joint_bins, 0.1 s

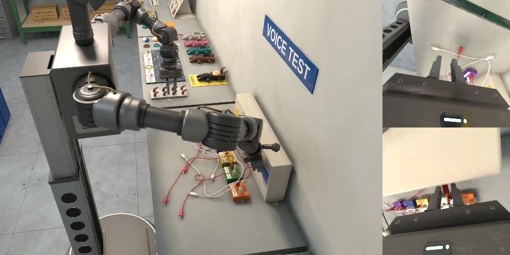R joints 90 30 -121 85 -36 -8 -30, 647 -207 134, 36 23 -90, -5 -96 -26, 24. L joints 93 71 -119 114 -53 6 43, 391 390 152, -2 -34 -94, 100 4 -3, 24. Torso joints 845. Base. Camera 181 -1137 1086, 16 78 -60, 98 -20 0

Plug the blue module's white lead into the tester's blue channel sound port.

132 133 132 136 120 128 142 55 128 128 128 128 128 128 128 55 128 128 128 128
